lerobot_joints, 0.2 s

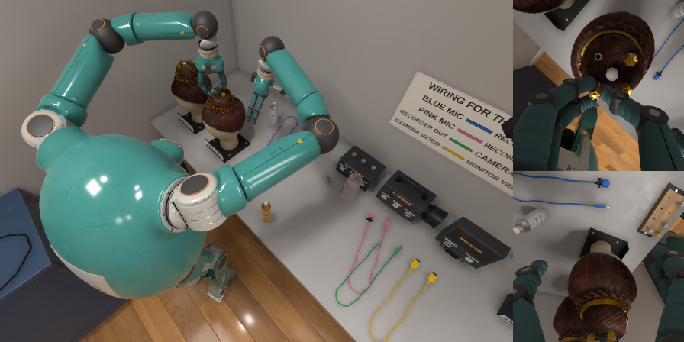R joints 88 57 -57 91 100 -93 -129, 496 -147 280, -1 20 -98, -100 -6 0, 122, tips 0 -70 145, 12 69 146, -12 70 146. L joints 113 35 -76 82 -74 98 4, 459 15 327, -1 8 -100, 39 -92 -8, 3, tips 0 10 145, 12 -11 146, -12 -9 146. Torso joints 479. Base. Camera -142 -478 948, 48 27 -84, 44 -90 -4
{"right_j1.pos": 87.8, "right_j2.pos": 56.5, "right_j3.pos": -57.4, "right_j4.pos": 91.5, "right_j5.pos": 99.7, "right_j6.pos": -92.9, "right_j7.pos": -128.6, "right_grip.pos": 97, "right_thumb_x.pos": 0.0, "right_thumb_y.pos": -70.1, "right_thumb_z.pos": 145.2, "right_index_x.pos": 11.5, "right_index_y.pos": 68.6, "right_index_z.pos": 146.5, "right_middle_x.pos": -11.5, "right_middle_y.pos": 69.5, "right_middle_z.pos": 146.5, "left_j1.pos": 112.6, "left_j2.pos": 35.5, "left_j3.pos": -76.2, "left_j4.pos": 82.0, "left_j5.pos": -73.8, "left_j6.pos": 98.0, "left_j7.pos": 4.1, "left_grip.pos": 3, "left_thumb_x.pos": 0.0, "left_thumb_y.pos": 10.1, "left_thumb_z.pos": 145.1, "left_index_x.pos": 11.5, "left_index_y.pos": -11.0, "left_index_z.pos": 146.3, "left_middle_x.pos": -11.5, "left_middle_y.pos": -9.3, "left_middle_z.pos": 146.4, "t1.pos": 478.8, "forward.pos": 0.0, "left.pos": 0.0, "turn_left.pos": 0.0}

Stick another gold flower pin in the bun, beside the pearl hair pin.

{"right_j1.pos": 87.8, "right_j2.pos": 56.6, "right_j3.pos": -57.4, "right_j4.pos": 91.5, "right_j5.pos": 99.7, "right_j6.pos": -92.9, "right_j7.pos": -128.5, "right_grip.pos": 97, "right_thumb_x.pos": 0.0, "right_thumb_y.pos": -69.5, "right_thumb_z.pos": 145.2, "right_index_x.pos": 11.5, "right_index_y.pos": 68.7, "right_index_z.pos": 146.4, "right_middle_x.pos": -11.5, "right_middle_y.pos": 69.7, "right_middle_z.pos": 146.5, "left_j1.pos": 112.6, "left_j2.pos": 35.5, "left_j3.pos": -76.2, "left_j4.pos": 82.0, "left_j5.pos": -73.9, "left_j6.pos": 97.9, "left_j7.pos": 4.1, "left_grip.pos": 15, "left_thumb_x.pos": 0.0, "left_thumb_y.pos": 19.3, "left_thumb_z.pos": 145.0, "left_index_x.pos": 11.5, "left_index_y.pos": -18.0, "left_index_z.pos": 146.2, "left_middle_x.pos": -11.5, "left_middle_y.pos": -17.9, "left_middle_z.pos": 146.4, "t1.pos": 478.7, "forward.pos": 0.0, "left.pos": -0.2, "turn_left.pos": 0.0}
